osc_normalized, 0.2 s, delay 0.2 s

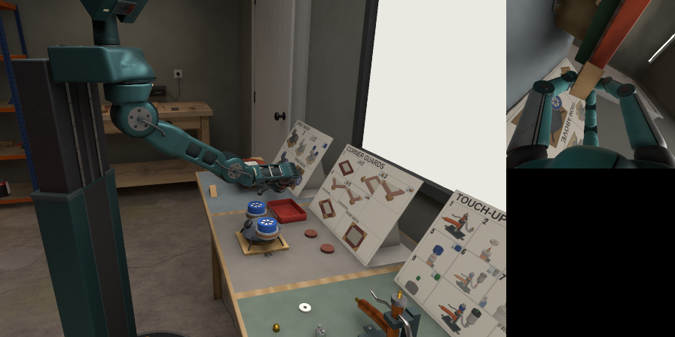R 406 561 103, -36 93 -3, 0 3 100, 23, tips 0 -33 158, 11 6 153, -11 6 152. Base. Camera 507 -848 609, -12 94 -33, 99 13 0

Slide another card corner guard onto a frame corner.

[0.000, 0.000, 0.000, 0.000, 0.000, 0.000, 0.90, 0.000, -0.039, 0.001, 0.000, 0.000, 0.000, 0.000, 0.000, 0.000, 0.000, 0.000, 0.000]
